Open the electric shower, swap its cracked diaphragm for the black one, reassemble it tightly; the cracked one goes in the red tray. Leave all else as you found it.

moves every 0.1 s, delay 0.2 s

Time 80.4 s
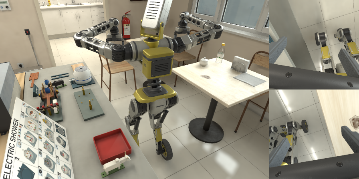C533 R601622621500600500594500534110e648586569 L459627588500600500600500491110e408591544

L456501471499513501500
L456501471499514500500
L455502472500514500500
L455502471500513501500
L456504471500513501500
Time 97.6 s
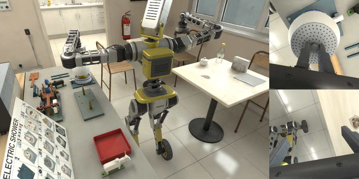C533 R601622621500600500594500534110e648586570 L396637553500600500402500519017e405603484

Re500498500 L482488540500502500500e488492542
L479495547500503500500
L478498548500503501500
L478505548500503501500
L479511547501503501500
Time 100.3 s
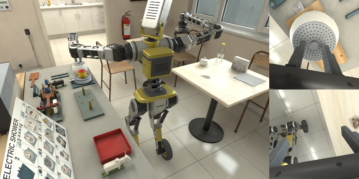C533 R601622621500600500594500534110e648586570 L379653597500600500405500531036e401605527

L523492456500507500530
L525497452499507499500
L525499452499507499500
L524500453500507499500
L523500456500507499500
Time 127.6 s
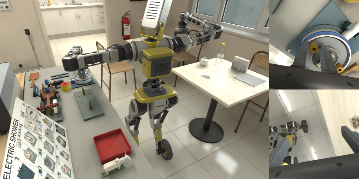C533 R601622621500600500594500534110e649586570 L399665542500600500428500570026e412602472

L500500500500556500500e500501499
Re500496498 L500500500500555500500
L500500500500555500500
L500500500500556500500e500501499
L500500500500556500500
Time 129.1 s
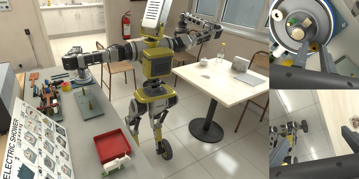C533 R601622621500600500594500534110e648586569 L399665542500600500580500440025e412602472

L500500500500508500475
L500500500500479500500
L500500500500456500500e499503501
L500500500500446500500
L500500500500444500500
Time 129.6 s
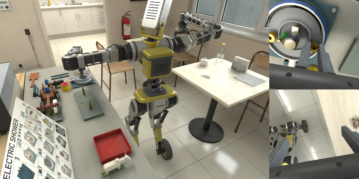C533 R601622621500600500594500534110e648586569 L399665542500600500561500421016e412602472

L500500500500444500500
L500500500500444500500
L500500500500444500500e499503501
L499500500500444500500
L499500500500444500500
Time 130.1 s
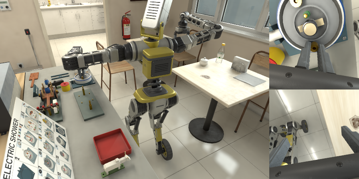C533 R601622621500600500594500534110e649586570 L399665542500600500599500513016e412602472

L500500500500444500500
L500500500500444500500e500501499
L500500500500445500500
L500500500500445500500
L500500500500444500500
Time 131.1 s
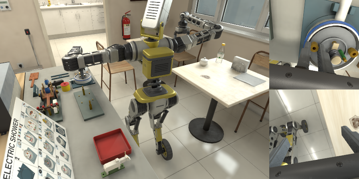C533 R601622621500600500594500534110e648586570 L399665542500600500441500581016e412602472

L500500499500448500500
L500500500500467500500
hold
hold
hold
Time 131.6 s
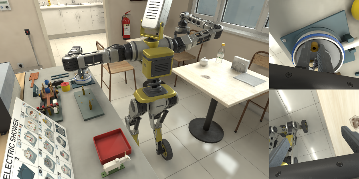C533 R601622621500600500594500534110e648586570 L399665542500600500401500513016e412602471

L500500500500523500510
L500500500500546500509
L500500500500555500500
L500500500500556500500e500501499
L500500500500556500500
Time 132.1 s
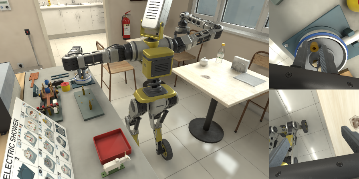C533 R601622621500600500594500534110e649586570 L399665542500600500415500553025e412602472

L500500500500556500500
L500500500500556500500e500500499
L500500500500555500500
L500500500500555500500
L500500500500556500500e499502501
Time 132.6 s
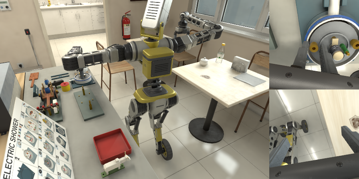C533 R601622621500600500594500534110e649586570 L399665542500600500503500600025e412602472

L500500500500556500500
L500500500500556500500
L500500500500556500500
L500500500500556500500e500501499
L500500500500555500500
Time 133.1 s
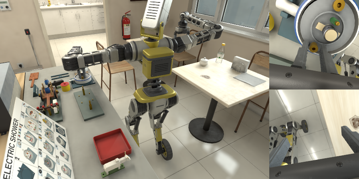C533 R601622621500600500594500534110e649586570 L399665542500600500588500548025e412601472

L500500500500555500500
L500500500500556500500
L500500500500556500500e500501499
L500500500500556500500
L500500500500552500500
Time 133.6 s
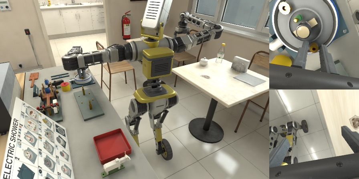C533 R601622621500600500594500534110e649586570 L399665542500600500586500449025e412602472

L500500500500533500500
L500500500500508500475
L500500500500479500500
L500500500500456500500e500503499
L500500500500446500500
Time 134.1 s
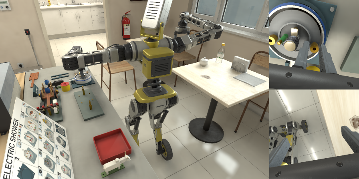C533 R601622621500600500594500534110e648586570 L399665542500600500547500412016e412601472

L500500500500444500500
L500500500500444500500
L500500500500444500500e499502501
L500500500500444500500
L500500500500444500500
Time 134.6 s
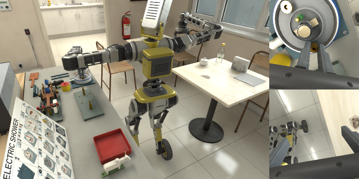C533 R601622621500600500594500534110e648586570 L399665542500600500600500492016e412602472

L501500500500444500500
L501500500500444500500e500502499
L501500500500445500500
L500500500500445500500
L500500500500444500500
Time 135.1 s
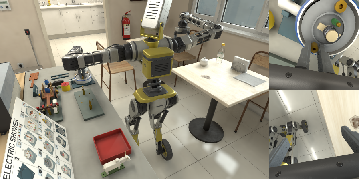C533 R601622621500600500594500534110e649586570 L399665542500600500557500582016e412602472

L501500500500444500500e499502501
L501500500500444500500
L500500500500444500500
L500500500500444500500
L500500500500444500500e500502499
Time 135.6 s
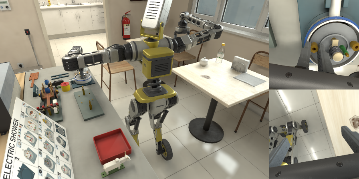C533 R601622621500600500594500534110e649586570 L399665542500600500459500591016e412602472

L500500500500444500500
L500500501500448500500
L500500501500468500500
L500500500500488500500
hold
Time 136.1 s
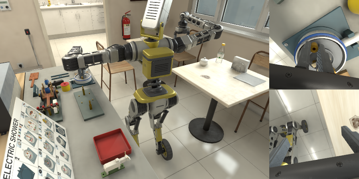C533 R601622621500600500594500534110e648586570 L399665542500600500401500517016e412602472

hold
L500500500500523500510
L500500500500546500509e500501498
L500500500500555500500
L499500500500556500500
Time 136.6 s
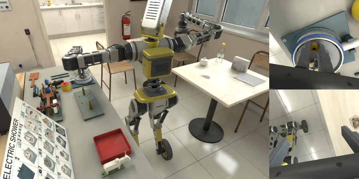C533 R601622621500600500594500534110e648586570 L399665542500600500406500535026e412602472

L500500500500556500500
L500500500500556500500e500502499
L500500500500556500500
L500500500500556500500
L500500500500556500500
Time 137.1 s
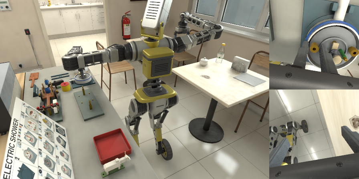C533 R601622621500600500594500534110e649586570 L399665542500600500482500598025e412602472

L500500500500556500500e500501499
L500500500500555500500
L500500500500555500500
L500500500499556500500
L500500500499556500500e499502500
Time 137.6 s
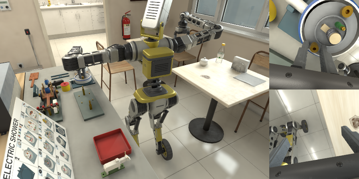C533 R601622621500600500594500534110e649586570 L399665542500600500576500565025e412602471

L500500500500556500500
L500500500500556500500
L500500500500556500500
L500500500500556500500e500501499
L500500500500555500500
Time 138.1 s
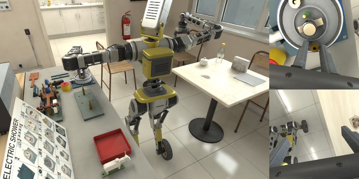C533 R601622621500600500594500534110e649586570 L399665542500600500595500468025e412601472

L500500500500551500500
L500500500500533500500
L500500500500509500475
L500500500500479500500
L500500500500456500500e500502499
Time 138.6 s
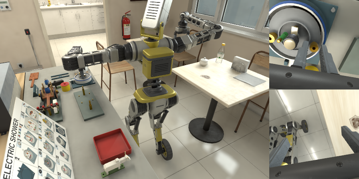C533 R601622621500600500594500534110e649586570 L399665542500600500542500409024e412601472

L500500500500446500500
L500500500500444500500
L500500500500444500500e500501499
L500500500500444500500
L499500500500444500500
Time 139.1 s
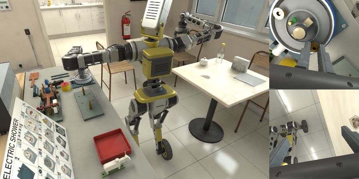C533 R601622621500600500594500534110e649586570 L399665542500600500596500471016e412602471

L499500500500444500500
L500500500500444500500e500501499
L500500500500444500500
L500500500500444500500
L500500500500444500500e500501499
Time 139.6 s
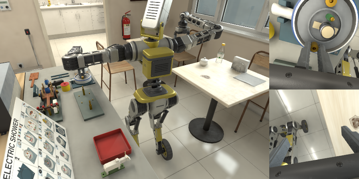C533 R601622621500600500594500534110e649586570 L399665542500600500573500568016e412602471

L500500500500445500500
L500500500500445500500
L500500500500444500500e499502501
L500500500500444500500
L500500500500444500500
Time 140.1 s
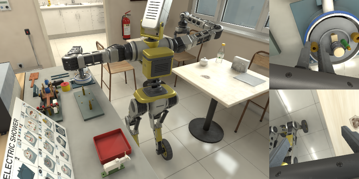C533 R601622621500600500594500534110e649586570 L399664542500600500479500598016e412602472

L500500500500444500500
L500499500500444500500e500501499
L500499500500448500500
L500500500500468500500
L500500500500488500500
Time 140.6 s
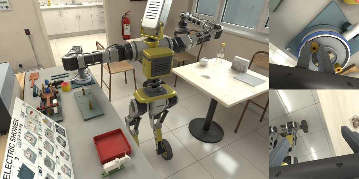C533 R601622621500600500594500534110e649586570 L399664542500600500409500541016e412602472

hold
hold
L500498500
L500496500
hold
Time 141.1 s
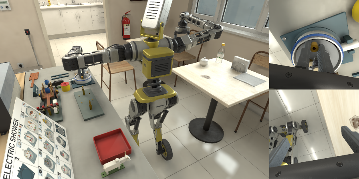C533 R601622621500600500594500534110e649586570 L399664542500600500401500512016e412602472

hold
hold
L500491500
L500482499500502500500
L501476496500510500500
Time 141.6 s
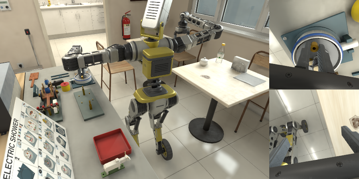C533 R601622621500600500594500534110e649586570 L399663542500600500401500513016e412602471

L501474492500521500500e504503494
L501479486500536500500e508504490
L501488481500547500500e512502486
L501495478499552500500e514501483
L502499477499554500500e515501483
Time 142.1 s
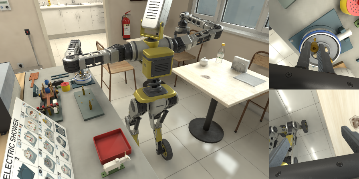C533 R601622621500600500594500534110e649586570 L399651538500600500414500551016e415603466

L502502478500554500500e516502483
L501506479500553500500e517502484
L501511482500553500500e514500487
L501516485499554500500e512500489
L501519488499554500500e509500492
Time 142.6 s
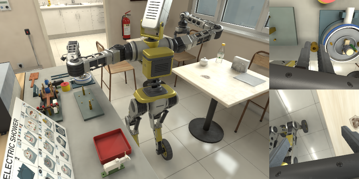C533 R601622621500600500594500534110e649586570 L400652526500600500495500600016e424604457

L501521491500553500500e507500493
L500523495500552500500e504501496
L500527497500547500500e500499499
L500532499500530500500e497499501
L500534499500512500500e495500503
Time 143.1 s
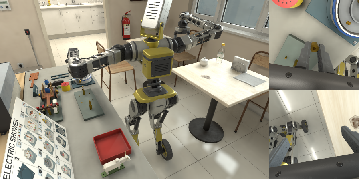C533 R601622621500600500594500534110e649586570 L400664521500600500580500560016e427604454

L500526499e495501503
L500514500e497500502
L500506500e499501501
hold
hold
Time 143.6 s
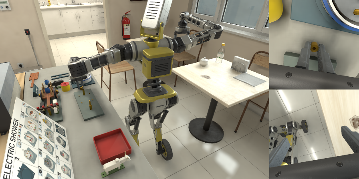C533 R601622621500600500594500534110e649586570 L400677521500600500590500544016e425604456

hold
L500500501500500500514
hold
L500500500
hold
L500493500
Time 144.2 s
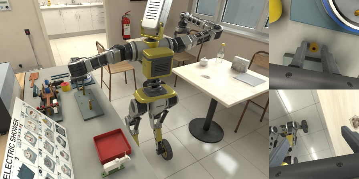C533 R601622621500600500594500534110e649586570 L400677521500600500590500544030e425604456

L500482500
L499470502500502500500
L498459507500505500500e498501500
L495459518500510500497e486503511
L490469534500515500500e471501524
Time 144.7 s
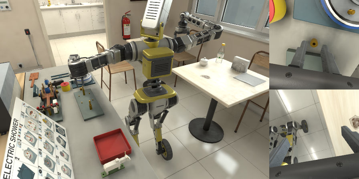C533 R601622621500600500594500534110e649586570 L399667521500600500591500542030e426604455

L486481546500519500500e463500538
L485491552500520500500
L485497553500520500500
L485499552500520500500
L487500545500516500500
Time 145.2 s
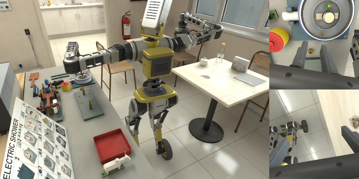C533 R601622621500600500594500534110e649586570 L394655543500600500599500513027e409603476

L490500533501509501500
L494500519501504501500
L497500507
hold
L500500500
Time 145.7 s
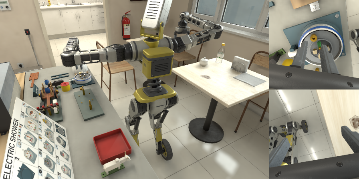C533 R601622621500600500594500534110e649586570 L390655561500600500600500492027e403603491

hold
hold
L500506500500500500497
L500513500
L499520499
L499522499500501500500
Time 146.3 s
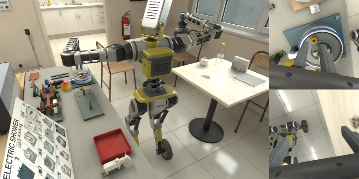C533 R601622621500600500594500534110e649586570 L390658562500600500600500492024e403603491

L500518500
L500512500
L500506500
hold
hold
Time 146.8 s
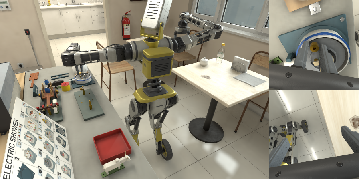C533 R601622621500600500594500534110e649586570 L389666561500600500600500491024e403604491

L500499500500500500476
hold
hold
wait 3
L500500501500476500500
L500500501500451500500
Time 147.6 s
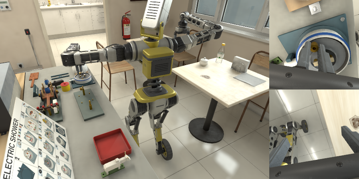C533 R601622621500600500594500534110e649586570 L389666561500600500600500491016e403604491

L500500500500442500500
L500499500500442500500
L500499500500441500500
L500499500500441500500
L501499500500441500500
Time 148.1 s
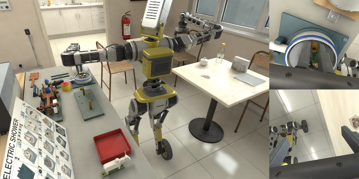C533 R601622621500600500594500534110e649586570 L389666561500600500577500564016e403604491

L501499500500445500500
L500499500500466500500
L500499500500492500510
L500499500500522500509
L500499500500545500500
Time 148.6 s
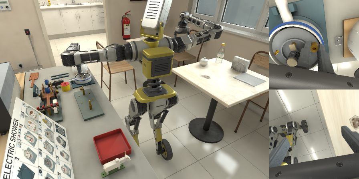C533 R601622621500600500594500534110e649586570 L390666562500600500492500600016e403604491

L500500500500556500500
L500501500500558500500
L500501500500558500500
L500500500500558500500
L500500500500558500500
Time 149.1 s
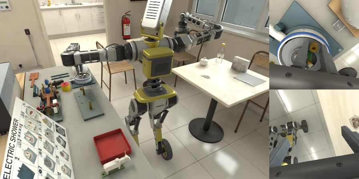C533 R601622621500600500594500534110e649586570 L390666562500600500571500570025e403604491

L500500500500554500500
L500500500500534500500
L500500500500508500475
L500500500500478500500
L500500500500454500500
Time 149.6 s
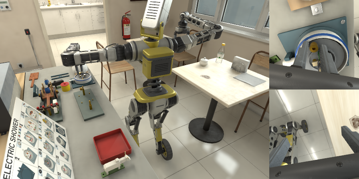C533 R601622621500600500594500534110e649586570 L389665562500600500600500495025e403604491

L500500500500444500500
L500500500500442500500
L500500500500442500500
L500500500500442500500
L500500500500442500500
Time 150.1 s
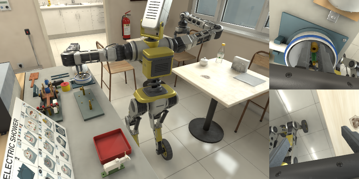C533 R601622621500600500594500534110e649586570 L389665562500600500568500573016e403604491

L500500500500446500500
L500500500500466500500
L500500500500492500510
L500500500500522500509
L500500500500545500500
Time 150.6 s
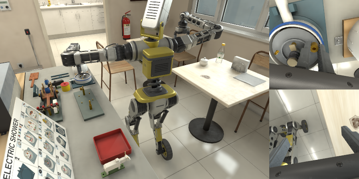C533 R601622621500600500594500534110e649586570 L389665562500600500492500600016e403604491

L500500500500556500500
L500500500500558500500
L500500500500558500500
L500500500500558500500
L500500500500558500500
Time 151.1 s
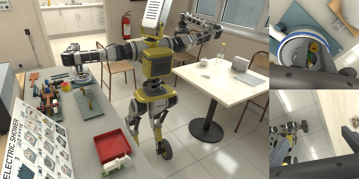C533 R601622621500600500594500534110e649586570 L390665562500600500563500578025e403604491

L500500500500554500500
L500500500500534500500
L500500500500508500475
L500500500500478500500
L500500500500455500500
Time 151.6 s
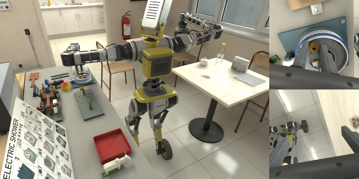C533 R601622621500600500594500534110e649586570 L390665562500600500600500495023e403604491

L500500500500444500500
L500500500500442500500
L500500500499442500500
L500500500499442500500
L500500500500442500500
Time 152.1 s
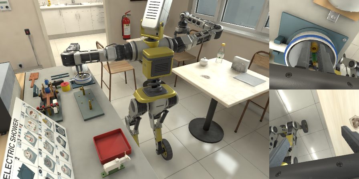C533 R601622621500600500594500534110e649586570 L390665562500600500568500573017e403604491

L500500500500446500500
L500500500500466500500
hold
L500500500500498500500
hold
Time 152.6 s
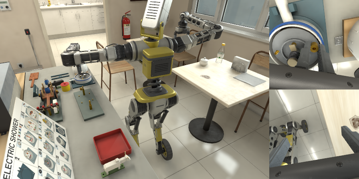C533 R601622621500600500594500534110e649586570 L390665562500600500492500600017e403604491

hold
L500500500500524500510
L500500500500548500508
L500500500500557500500
L500500500500558500500
